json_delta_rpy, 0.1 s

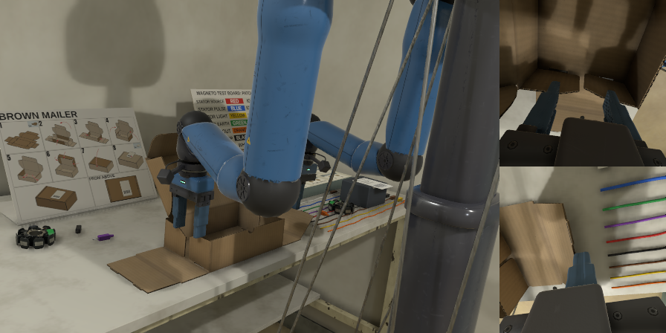R 408 -265 63, 0 9 -100, 3 -100 -9, 0. L 395 119 80, 0 0 -100, -100 -3 0, 61. Base. Camera -376 738 467, 68 -70 -23, -70 -71 9

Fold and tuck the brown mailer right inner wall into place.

{"left": {"grip": 0.66}}
